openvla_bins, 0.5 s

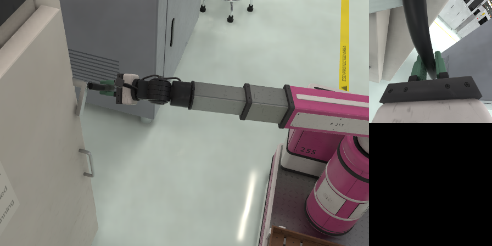R -254 -114 1310, -95 -9 28, 7 -99 -9, 22. Camera 1887, 8 -65 -76

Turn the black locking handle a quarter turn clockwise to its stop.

121 155 125 56 110 137 32
